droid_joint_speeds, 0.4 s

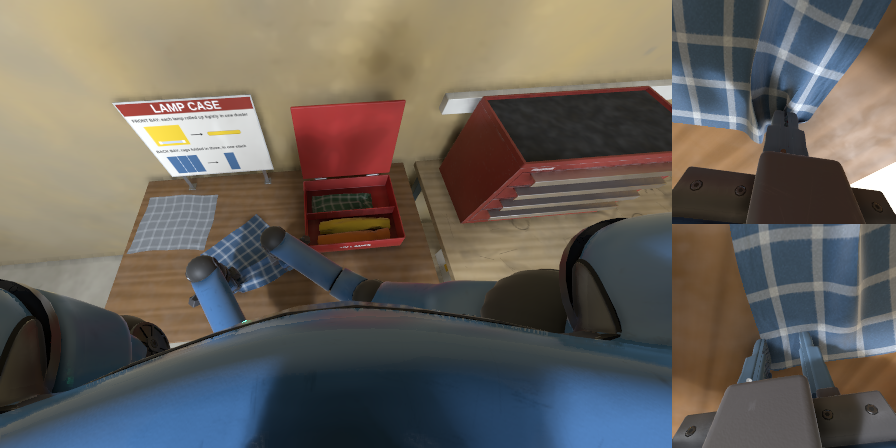R joints -52 17 76 0 -93 -68, 366 146 14, 0 0 -100, 87 50 0, 33. L joints 28 -18 117 0 -99 -83, 292 330 24, 0 0 -100, -82 -58 0, 2. Torso joints 748. Base. Head -6 63. Camera 93 -7 834, 45 -5 -89, -10 -99 0

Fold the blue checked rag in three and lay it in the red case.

[0.00, 0.00, -0.01, 0.00, 0.01, 0.00, 0.76, 0.00, 0.00, 0.00, 0.00, 0.00, 0.00, 0.99, 0.000, 0.000, 0.000, 0.000, 0.00, 0.00]
